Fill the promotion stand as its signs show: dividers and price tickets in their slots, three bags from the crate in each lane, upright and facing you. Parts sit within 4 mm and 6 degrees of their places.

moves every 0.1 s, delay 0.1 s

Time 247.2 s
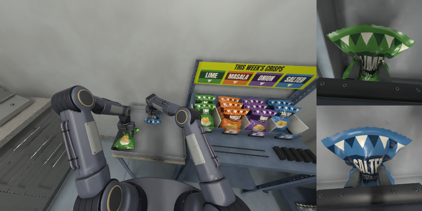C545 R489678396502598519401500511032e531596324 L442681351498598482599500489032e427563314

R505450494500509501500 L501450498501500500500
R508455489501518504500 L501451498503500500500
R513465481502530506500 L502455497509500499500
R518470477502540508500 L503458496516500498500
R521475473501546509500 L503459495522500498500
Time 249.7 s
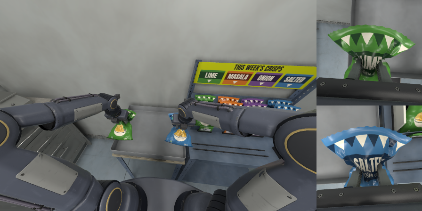C545 R531638339503597525599500488032e557539265 L443638350503597526599500489032e421542270

hold
hold
hold
hold
hold
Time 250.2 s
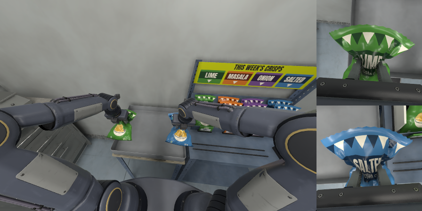C545 R531638339503597526599500489032e557539265 L443638349503597526599500489032e421542270

hold
B500498500
B500490500
B500477500
B500464501
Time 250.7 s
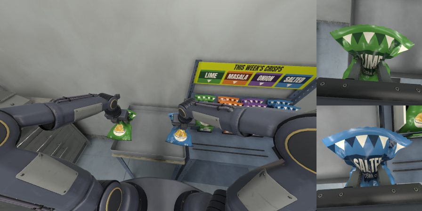C545 R531638339503597526599500489032e558539265 L443638349503597526599500489032e422542270

B500453501
B499443501
B499438501
B500435501
B500435501
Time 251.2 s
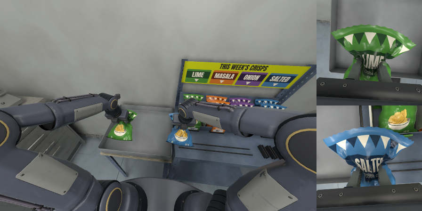C545 R531638339503597526599500489032e557539265 L443638349503597526599500489032e421542270

B500438501
B499446500
B500456500
B500467500
B500479501
